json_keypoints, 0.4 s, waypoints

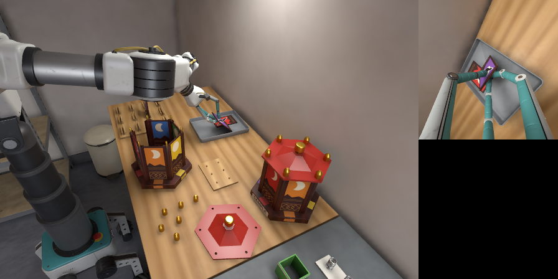R 719 -67 75, 62 -7 -79, -78 9 -62, 2, tips 0 -8 200, 4 5 199, -6 5 199. Camera 254 -837 674, 38 68 -63, 88 -48 1
{"arm": {"points": [645.1, -58.4, 168.8, 727.5, -67.6, 81.3, 710.4, -65.6, 67.7], "thumb": [0.0, -8.3, 199.8], "index": [4.4, 4.6, 199.4], "middle": [-5.9, 4.6, 199.1]}}

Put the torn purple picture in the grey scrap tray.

{"arm": {"points": [626.3, -57.2, 132.9, 707.9, -66.4, 44.9, 692.3, -64.6, 32.5], "thumb": [0.0, -0.3, 196.9], "index": [-1.3, -0.9, 197.2], "middle": [-0.3, 0.4, 196.8]}}
